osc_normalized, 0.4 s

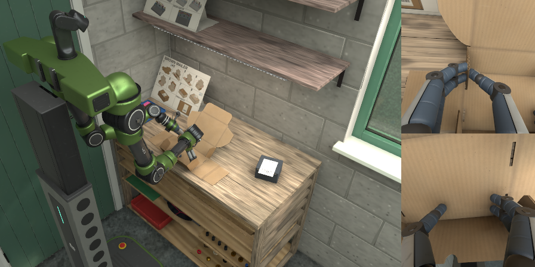R 523 -83 879, 0 0 -100, -6 -100 0, 81, tips 0 -50 146, 12 48 146, -12 48 147. L 624 52 937, 60 -3 -80, -6 -100 0, 0, tips 0 6 144, 12 -7 146, -12 -7 146. Camera -545 -1165 2274, 58 53 -62, 67 -74 0

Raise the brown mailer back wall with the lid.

[-0.021, 0.002, 0.118, -0.008, -0.019, -0.023, -0.27, 0.000, 0.000, 0.000, 0.000, 0.000, 0.000, 0.000, 0.000, 0.000, -0.141, 0.005, -0.074, -0.028, -0.392, 0.001, 1.00, 0.000, 0.000, 0.000, 0.000, 0.000, 0.000, 0.000, 0.000, 0.000]
